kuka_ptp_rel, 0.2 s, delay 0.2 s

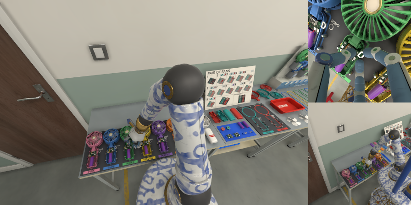R joints -5 23 15 136 48 21 62, 374 197 40, 0 38 -92, 2 -92 -38, 17, tips 0 -16 147, 14 8 147, -14 8 147. Torso joints 503. Base. Camera 41 135 730, 67 -14 -73, -20 -98 0

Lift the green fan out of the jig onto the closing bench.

PTP_REL {A1 0.26, A2 -0.78, A3 -0.77, A4 -0.05, A5 -0.86, A6 1.14, A7 0.22}
GRIP(17.1)
